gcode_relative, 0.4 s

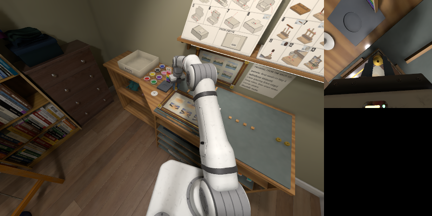R 709 281 887, 0 0 -100, 60 -80 0, 24. Base. Camera -4 173 1526, 59 19 -78, 30 -95 0

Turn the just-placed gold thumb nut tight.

G91 G1 X0.0 Y0.0 Z0.0 A0.0 B0.0 C-0.3 S39.4
